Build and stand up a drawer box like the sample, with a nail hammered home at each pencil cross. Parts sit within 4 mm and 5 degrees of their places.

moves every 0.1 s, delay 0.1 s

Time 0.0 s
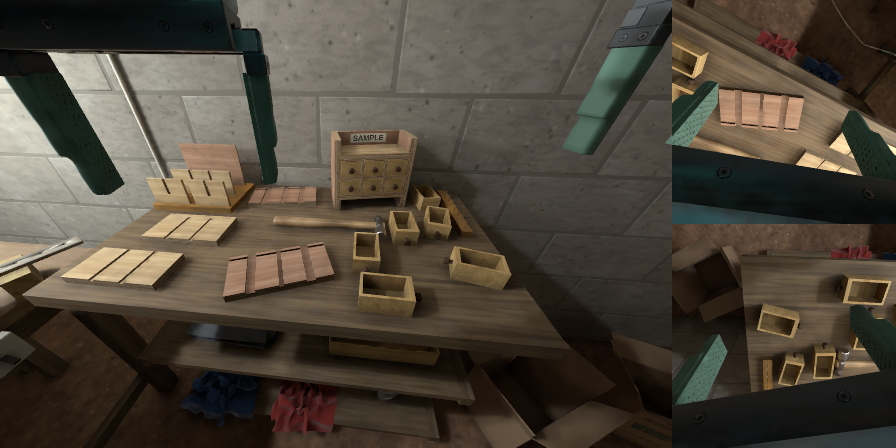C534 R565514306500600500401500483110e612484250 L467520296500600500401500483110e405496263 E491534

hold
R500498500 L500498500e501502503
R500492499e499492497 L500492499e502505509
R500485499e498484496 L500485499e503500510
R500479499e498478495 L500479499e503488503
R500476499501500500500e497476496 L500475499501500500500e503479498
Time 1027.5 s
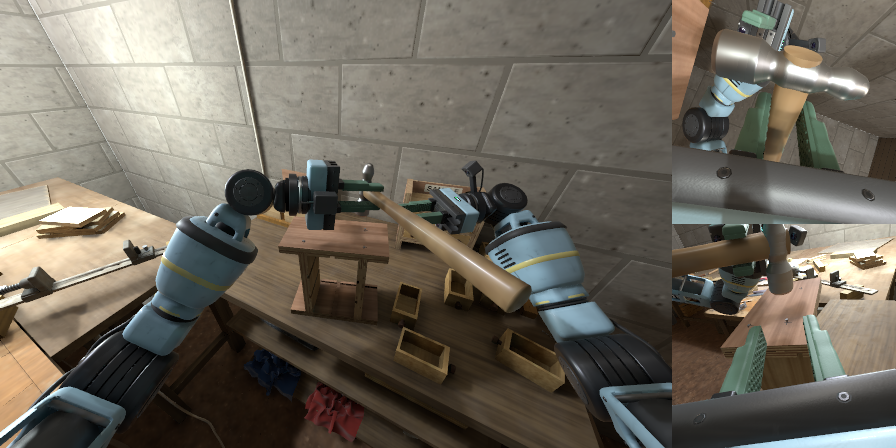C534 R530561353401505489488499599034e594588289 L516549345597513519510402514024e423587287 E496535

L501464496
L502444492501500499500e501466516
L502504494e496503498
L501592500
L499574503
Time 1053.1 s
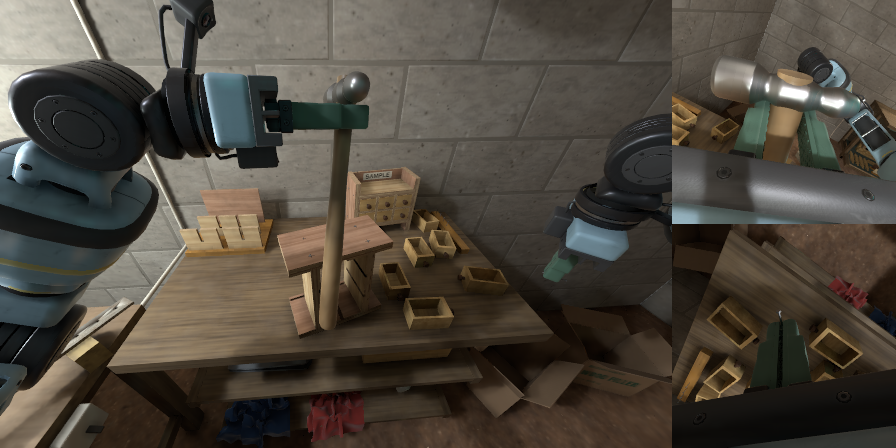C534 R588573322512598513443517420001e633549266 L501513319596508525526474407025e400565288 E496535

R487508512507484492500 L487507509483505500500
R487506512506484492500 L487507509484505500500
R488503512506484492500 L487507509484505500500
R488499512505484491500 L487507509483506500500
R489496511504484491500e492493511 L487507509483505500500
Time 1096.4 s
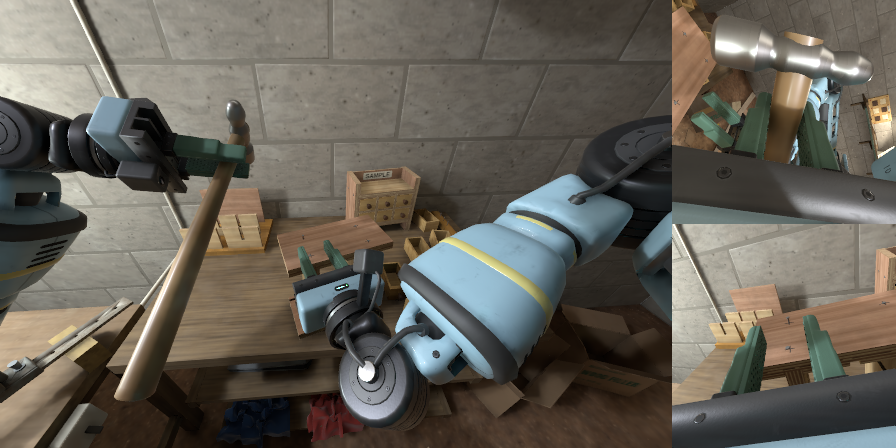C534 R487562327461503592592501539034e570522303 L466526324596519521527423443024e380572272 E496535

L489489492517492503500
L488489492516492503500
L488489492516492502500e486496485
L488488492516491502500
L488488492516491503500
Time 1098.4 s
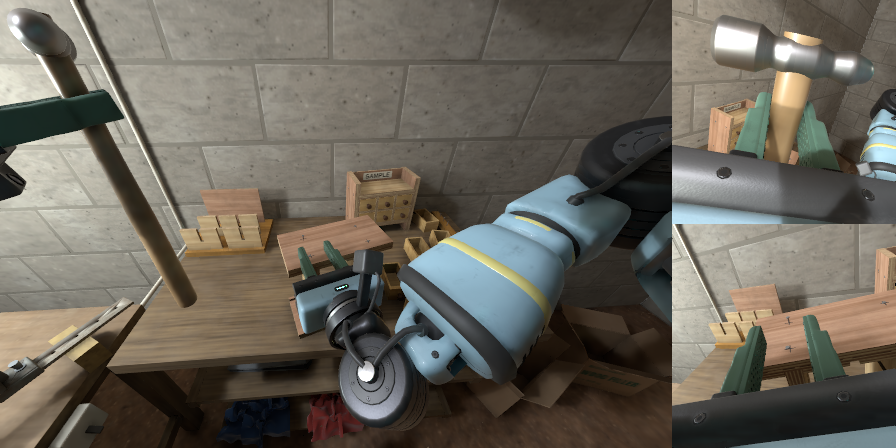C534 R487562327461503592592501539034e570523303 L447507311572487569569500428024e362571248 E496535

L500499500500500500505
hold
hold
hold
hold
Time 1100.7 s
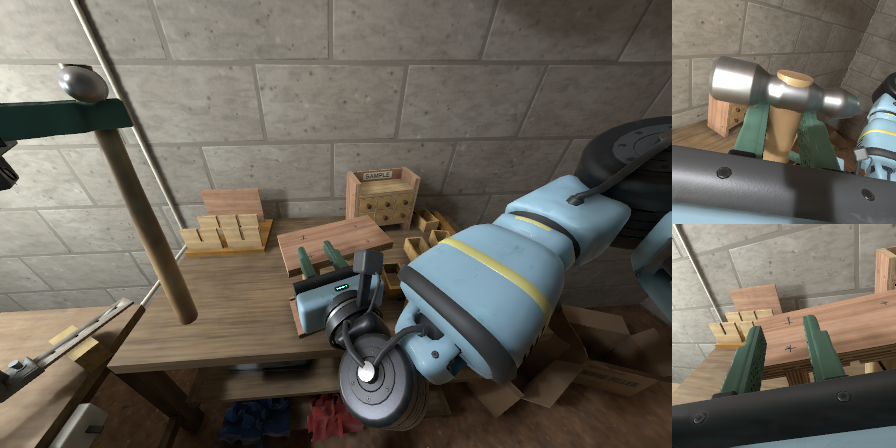C534 R487562327461503592592501539034e570523303 L448510312574504567567494426025e363565252 E496535

L512511509486507496500
L512512510484508496500
L512511510484508496500
L513511509484508497500
L513512509484507497500
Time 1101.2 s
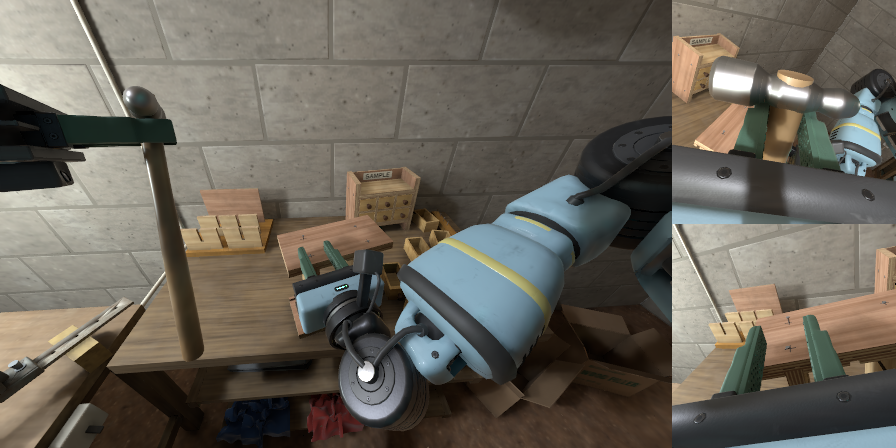C534 R487562327461503592592501539034e570523303 L455516317584516553555467423025e369566261 E496535

L512511509484507496500
L512511509484508496500
L512510509484508496500
L512510509484507496500
L512510508484507496500
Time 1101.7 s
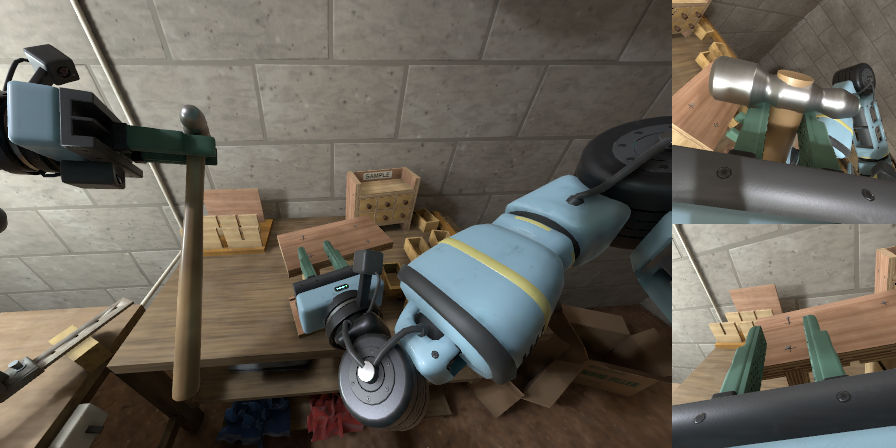C534 R487562327461503592592501539034e569523303 L462523322591523534541441431025e376568269 E496535

L512510508484508497500
L512510509484508497500
L512510509484507496500
L512510508484507496500
L511509508484508496500e514501511
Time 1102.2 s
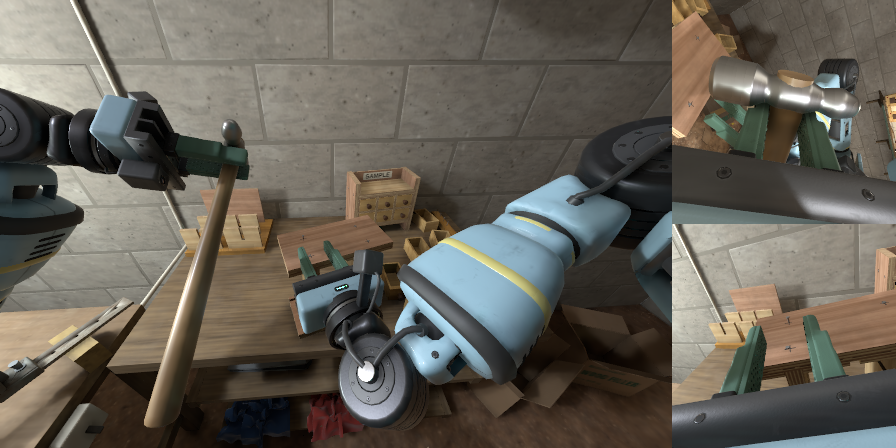C534 R487562327461503592592501539034e569523303 L468529327596523513527419447025e384570276 E496535

L512509509484508496500
L512509509484507496500
L512509509484507497500
L511508509484507497500
L511508509484508496500
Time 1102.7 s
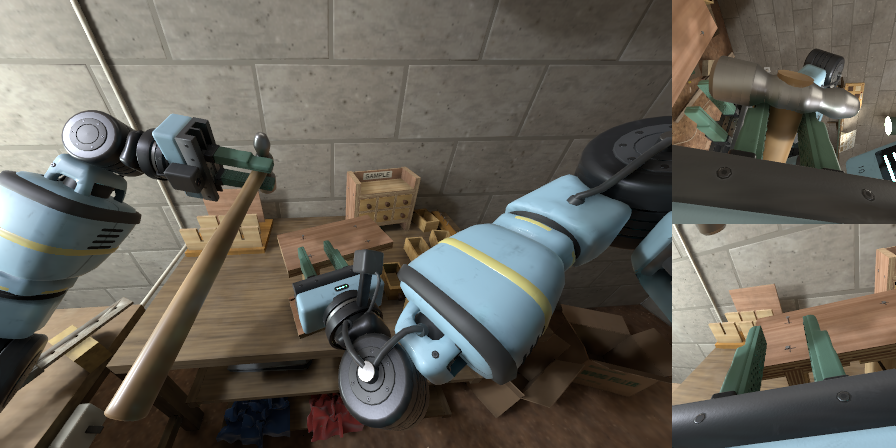C534 R487562327461503592592501539034e569523303 L474534332598518493515405471025e394572282 E496535

L511509509484508496500
L511508509484507496500
L511507509484507497500
L510509508485507497500
L509513507488505497500e513503504
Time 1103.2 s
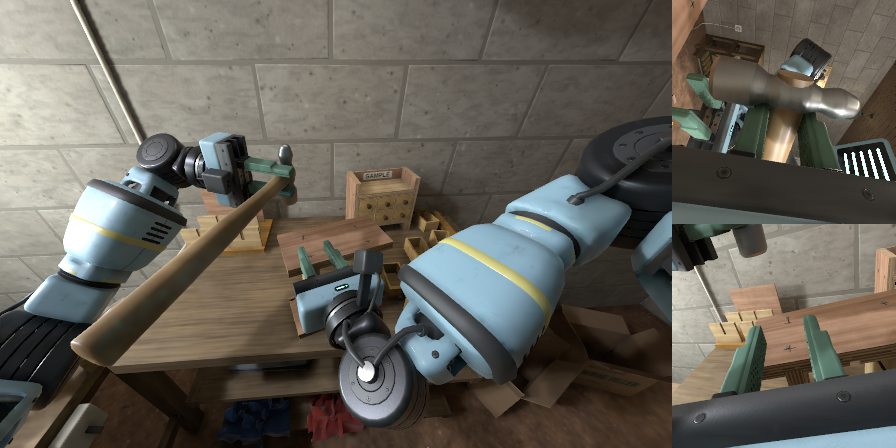C534 R487562327461503592592501539034e570523303 L480539337597506475506400500025e405573288 E496535

L506518505491503498500
L502518503495502499500
L501516501
L501509500
L500503499
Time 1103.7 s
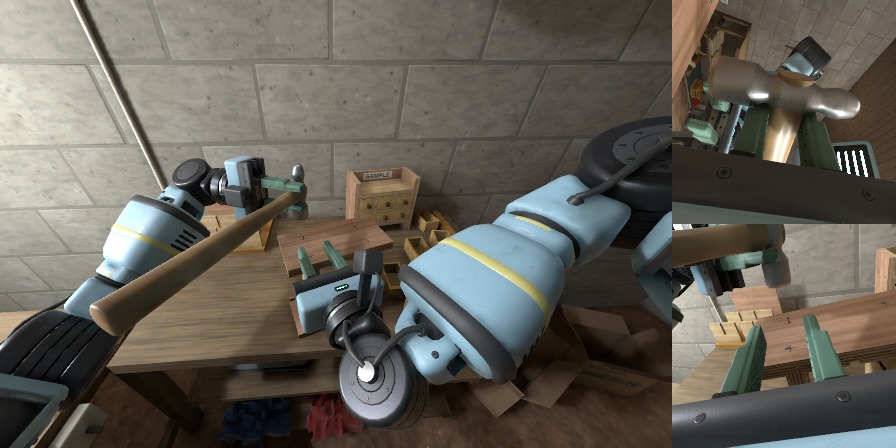C534 R487562327461503592592501539034e569523303 L482548339595500470503401510025e408577287 E496535

hold
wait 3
L500499500
L499499500
hold
hold
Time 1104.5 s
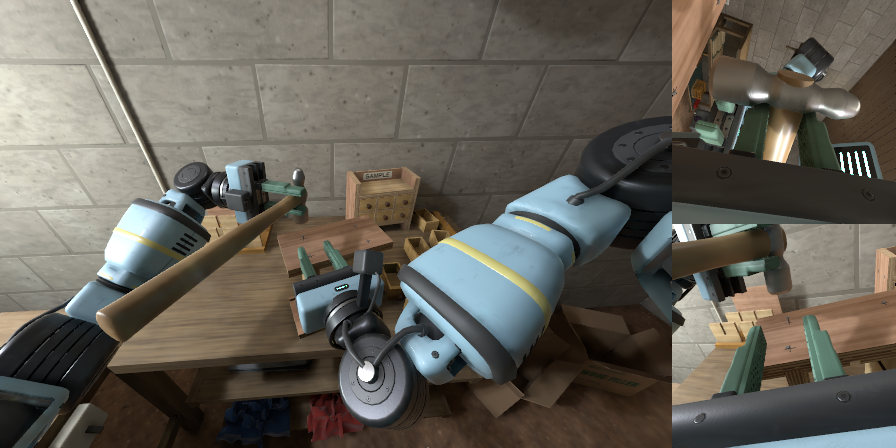C534 R487562327461503592592501539034e569523303 L482548339595500470503401510025e408577287 E496535

hold
L500464497
L499445495e498472509
L500511496e495506496
L500597500e497550479
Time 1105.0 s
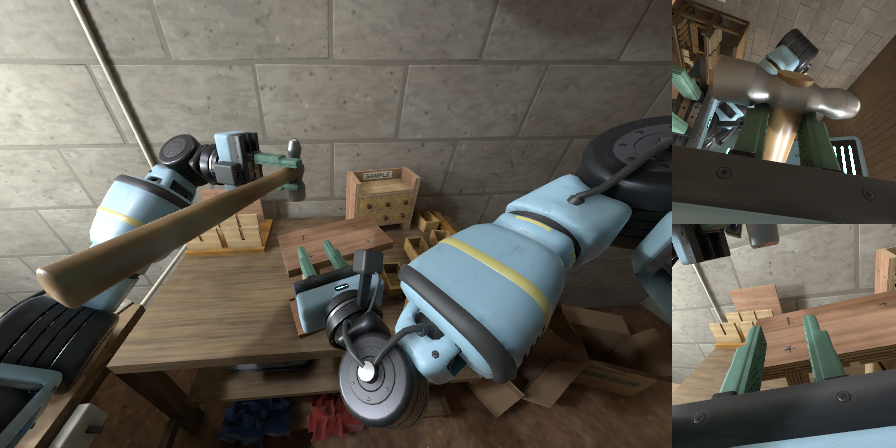C534 R486562327461503592592501539034e569523304 L482540338596501470504400509025e406573289 E496535

L499550502e499528489
L499428500e501463515
L502440498e499466513
L502547497e499523489
L499579502
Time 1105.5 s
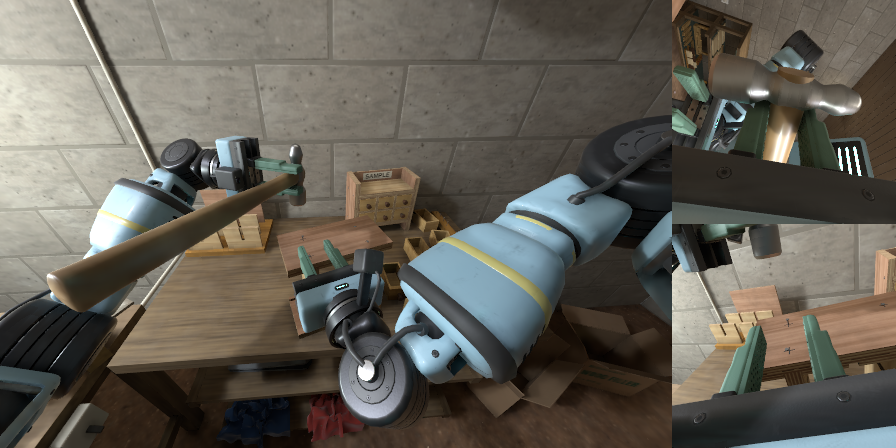C534 R486562327461503592592501539034e569523304 L482550338596501470504401509025e406578287 E496534

L497477502
L500421500e500456517
L503496497e497496500
L501586500e498543482
L498526502e500516494
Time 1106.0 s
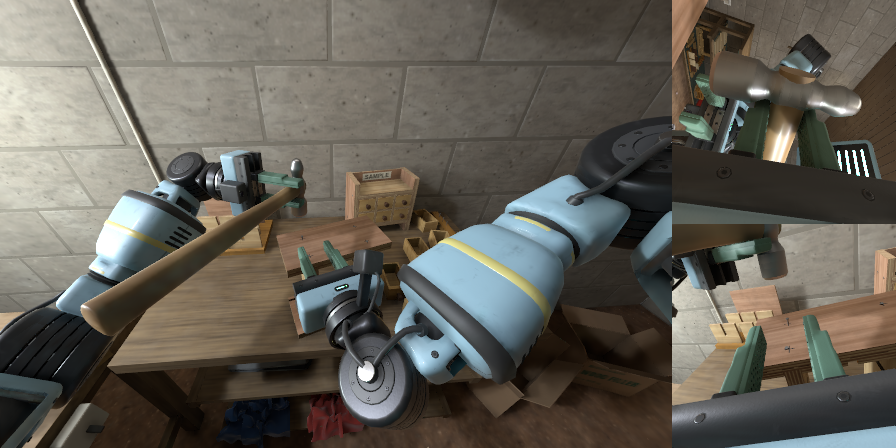C534 R486562327461503592592501539034e569523304 L482557338596500470503401510025e406582285 E496534

L498417500e502457517
L502456498e499476509
L503568498e499534485
L499567502e500537486
L497451502e501476510
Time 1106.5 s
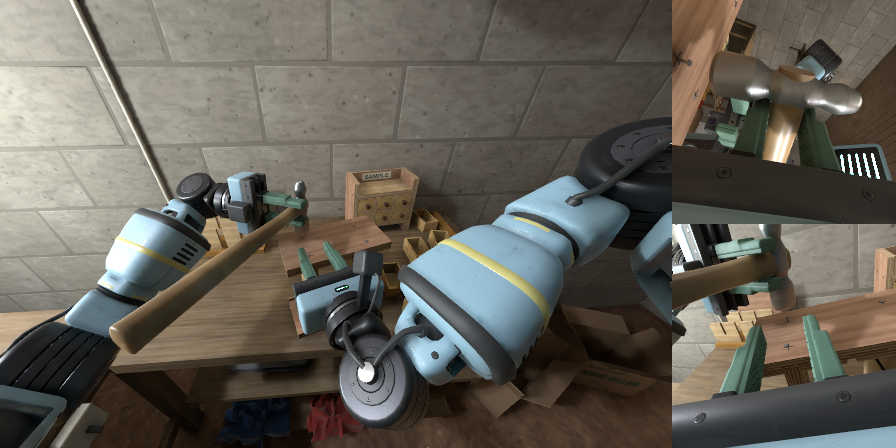C534 R487562327461503592592501539034e570523303 L482557337596498470501400510025e407582285 E496535

L500428499
L503521496
L501585500e499544482
L498504502e499502499
L499418500e500454518
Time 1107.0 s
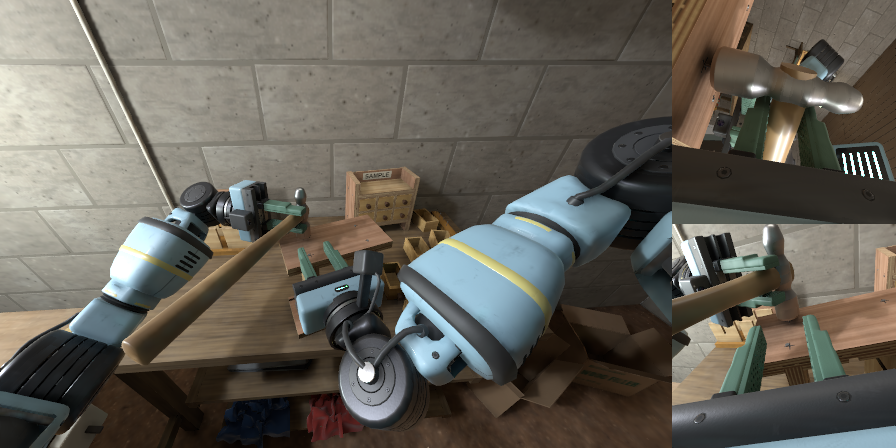C534 R487562327461503592592501539034e570522303 L482553337595499470502401511025e407580285 E496535

L502476498e499486505
L502582499e500541483
L498549502e500528490
L497430501e501465514
L501439499e500467513
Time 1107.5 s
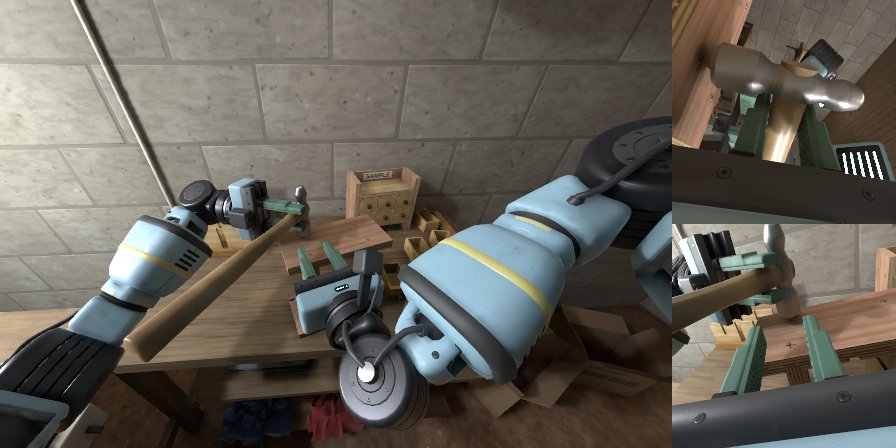C534 R487562327461503592592501539034e570522302 L482544338595499470502401511025e407575287 E496535

L503545497e499522490
L500589501e500547481
L497518502e500510496
L500467500e498479509
L502468499e498482507
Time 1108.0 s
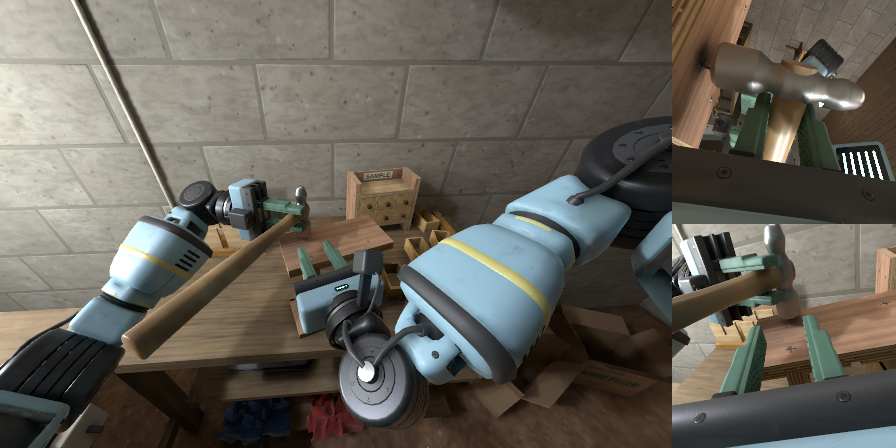C534 R487562327461503592592501539034e570523303 L482551337595500470503401510025e407579286 E496535

L501488499e500494502
L499498500
hold
hold
hold
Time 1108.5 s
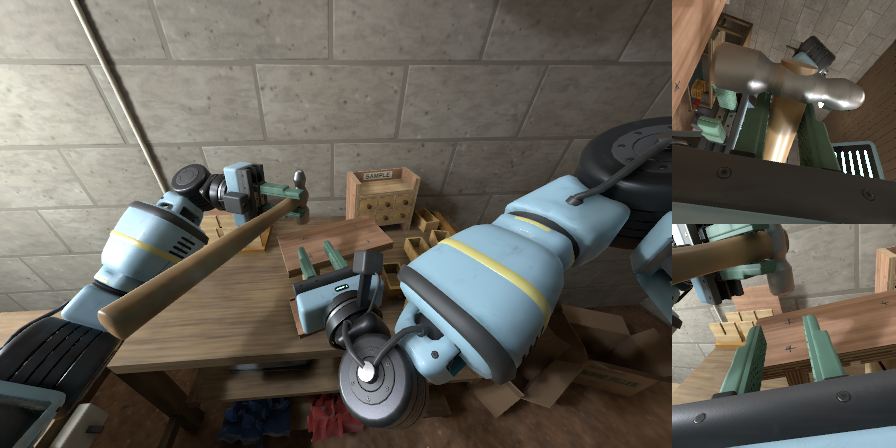C534 R487562327461503592592501539034e569523303 L482549337595500470503401510025e406578286 E496535

hold
L501499500
hold
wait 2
L498464496499500501500
L496445493
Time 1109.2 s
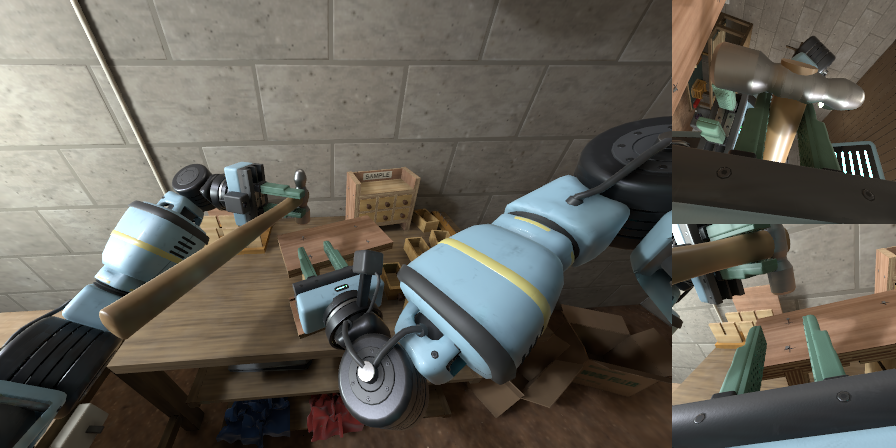C534 R487562327461503592592501539034e569523303 L482548337595500470504401511025e407576287 E496534

L497511494500500501500e493507495
L499598499e494549478
L499549502e498525489
L499430500e502463516
L501439498
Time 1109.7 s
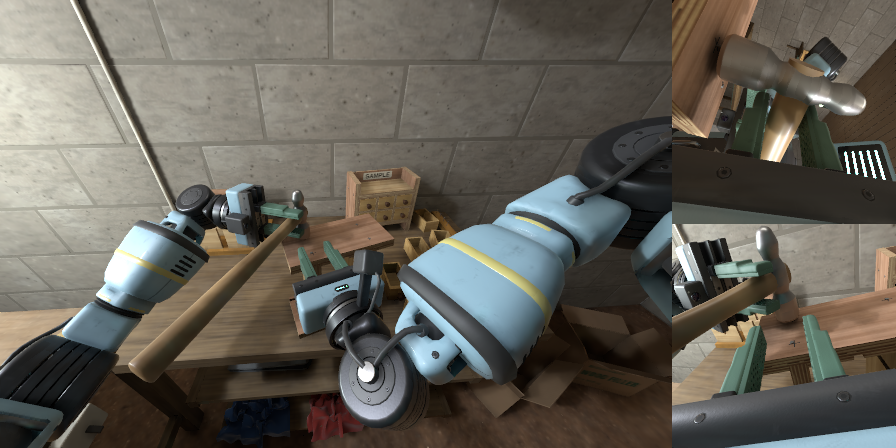C534 R487562327461503592592501539034e570522303 L481544336596500470503401511025e406576286 E496535

L502548497e499523489
L499578502e498539484
L498476502e500487506
L501421499e501456519
L502495497e500496501
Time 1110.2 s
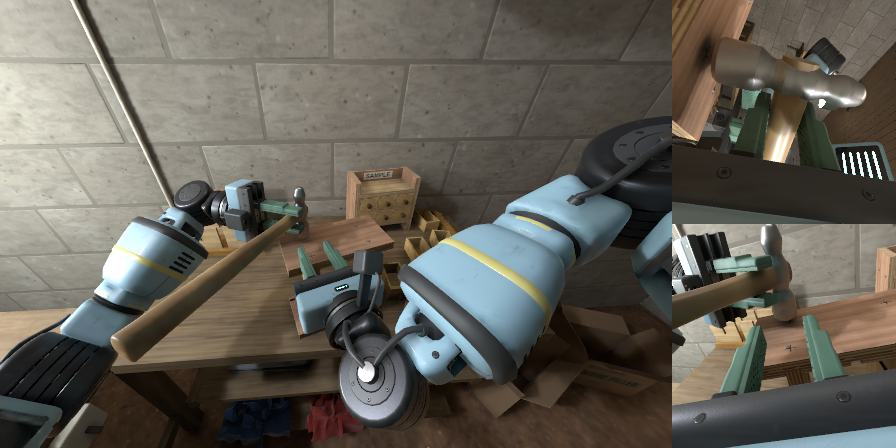C534 R487562327461503592592501539034e570522302 L481543336595500470503401512025e406573287 E496535

L501587500e499545481
L498528503e500517494
L498418500e502457519
L502456498e499475510
L503570498e499534484
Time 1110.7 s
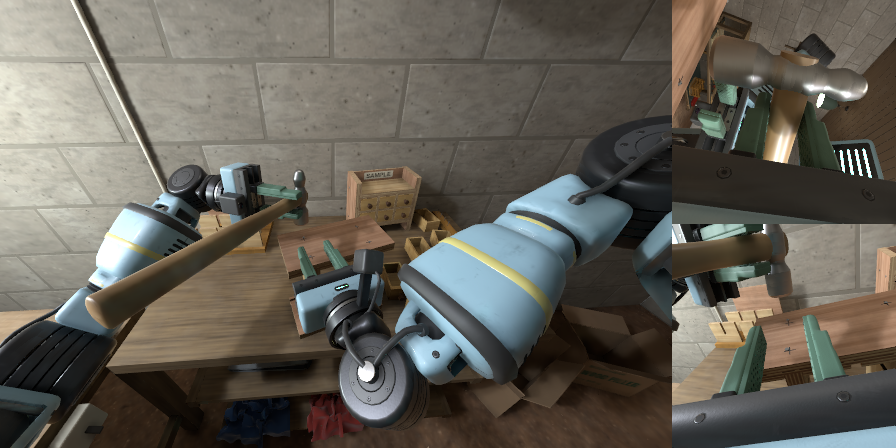C534 R487562327461503592592501539034e570522303 L481537335595501470504401510024e405573287 E496535

L499567502
L497452501
L500428499
L503521497e497508495
L501585501
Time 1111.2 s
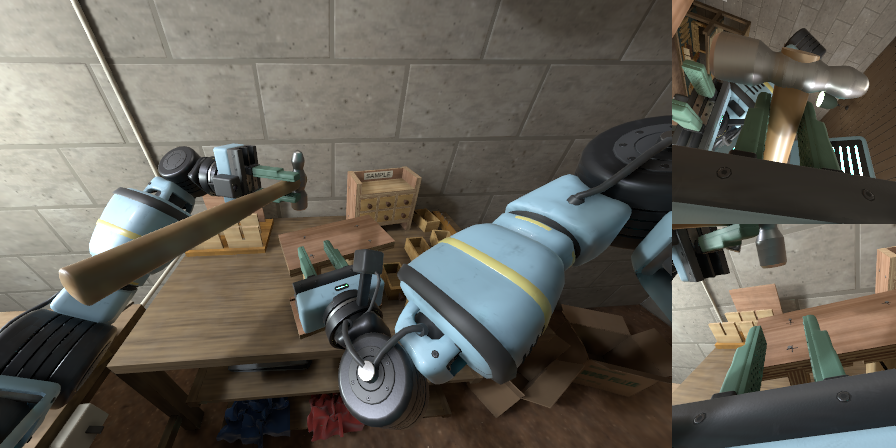C534 R486562327461503592592501539034e569523304 L481541336595502470505401510024e405577286 E496535

L497504502
L499418500e501454520
L502475498e497483506
L502581499e498539482
L498549502e500528489
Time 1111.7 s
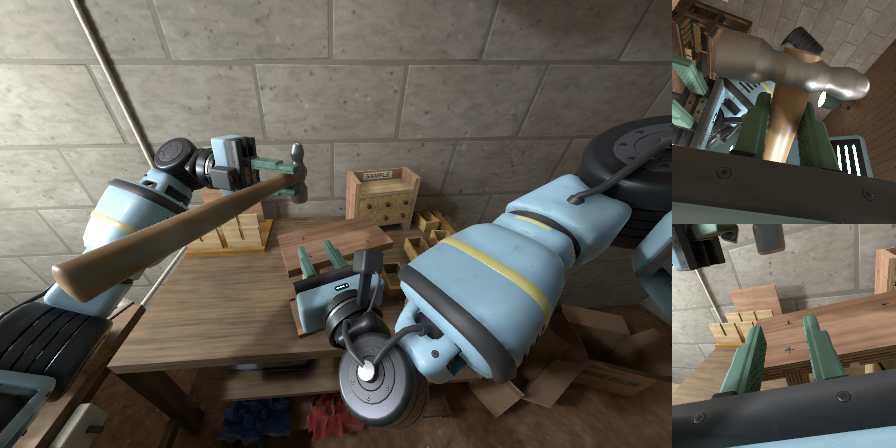C534 R486562327461503592592501539034e569523304 L481549336595503470506401510024e404582285 E496534

L497430501e502465515
L501439499e500467514
L503545497e499522490
L500589501e499547481
L498516501e500509496
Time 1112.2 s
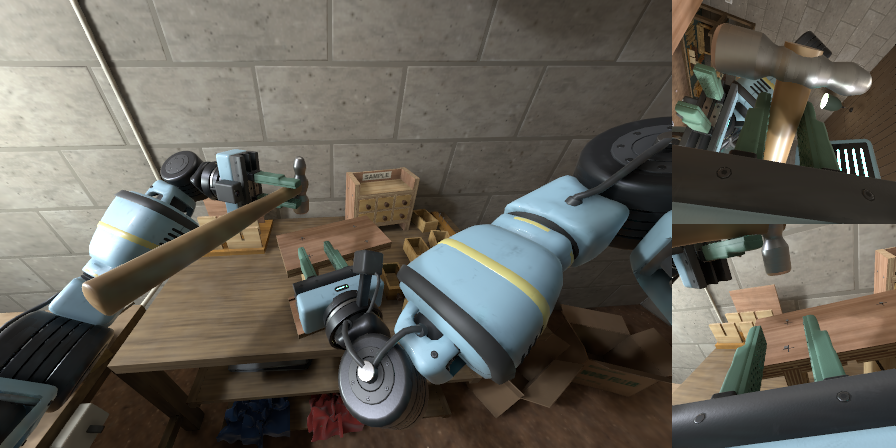C534 R486562327461503592592501539034e569523304 L481557336595501470505401512024e405584284 E496534

L500466500e499480509
L502467499
L501490499
hold
hold
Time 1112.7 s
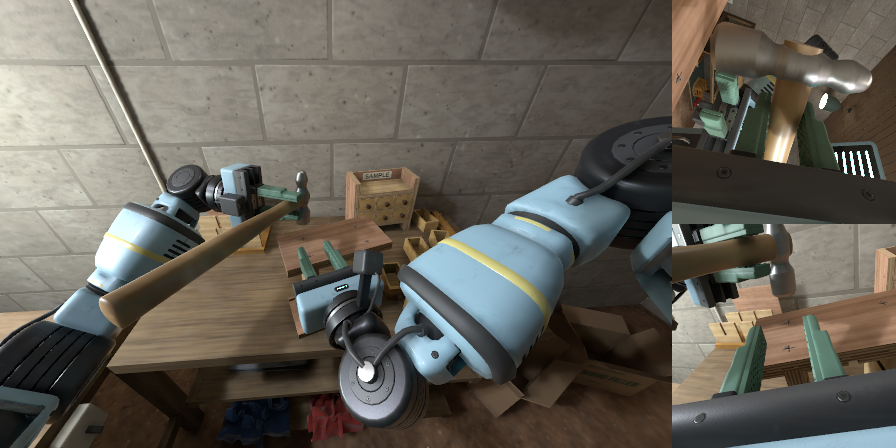C534 R487562327461503592592501539034e569523303 L481549336596501470505401512024e405579285 E496535

hold
L498463493502500499500
L496444488503500498500
L496508491e493509493
L499597499e495549476
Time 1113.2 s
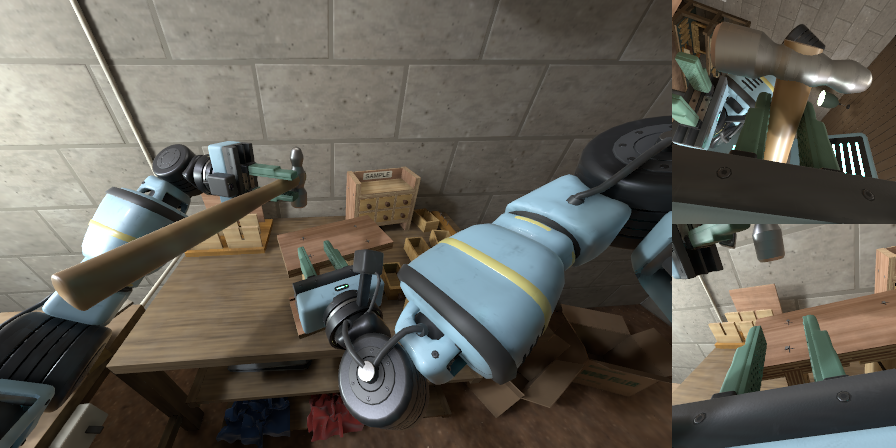C534 R487562327461503592592501539034e569523303 L480536333595501470503400508024e403576286 E496535

L499557502e499530486
L499441500e501470514
L501424498
L502523497
L500591502e499544480
